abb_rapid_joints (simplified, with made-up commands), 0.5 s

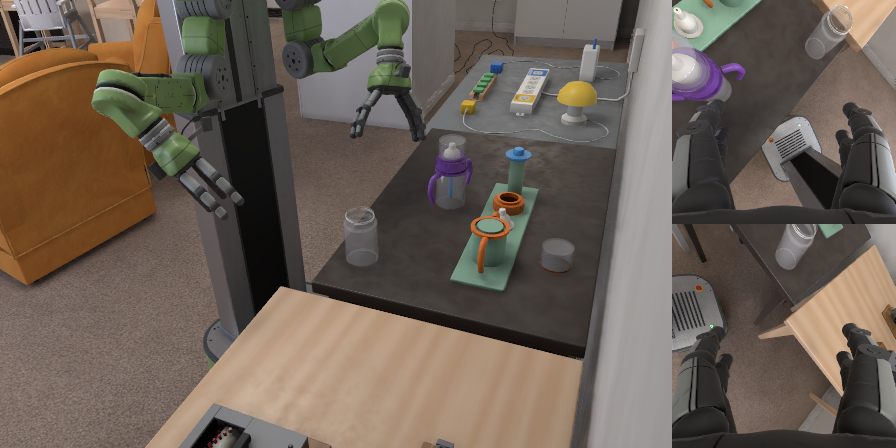R joints 56 -53 65 97 91 -140 21, 327 -301 989, 45 36 -82, 89 -26 37, 126, tips 18 -74 147, 18 74 147, -18 74 147, -18 -74 147. L joints 6 -38 27 132 160 128 -156, 342 121 988, 32 -39 -86, -44 -87 23, 126, tips 18 74 147, 18 -74 147, -18 -74 147, -18 74 147. Torso joints 799. Base. Camera 1193 -734 1516, -66 53 -53, 66 75 -7
T_ROB_R: MoveAbsJ [55.7,-52.6,64.9,97.2,91.0,-139.5,21.1], v10, fine, tool0;
T_ROB_R: g_MoveTo 126.1;
T_ROB_R: Set_thumb [18.4,-73.8,146.7];
T_ROB_R: Set_index [18.4,73.6,146.7];
T_ROB_R: Set_middle [-18.4,73.6,146.7];
T_ROB_R: Set_ring [-18.4,-73.6,146.7];
T_ROB_L: MoveAbsJ [6.1,-37.7,27.0,131.7,159.9,127.5,-155.7], v10, fine, tool0;
T_ROB_L: g_MoveTo 126.1;
T_ROB_L: Set_thumb [18.4,74.0,146.6];
T_ROB_L: Set_index [18.4,-74.1,146.5];
T_ROB_L: Set_middle [-18.4,-74.1,146.5];
T_ROB_L: Set_ring [-18.4,74.1,146.5];
Set_torso [798.7];
Set_base [0.0,0.0,0.0];

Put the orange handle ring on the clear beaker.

T_ROB_R: MoveAbsJ [55.8,-52.8,64.9,97.5,91.0,-139.5,21.0], v300, fine, tool0;
T_ROB_L: MoveAbsJ [6.4,-37.9,27.0,131.8,160.0,127.5,-155.9], v300, fine, tool0;
Set_base [32.5,-40.4,-15.8];
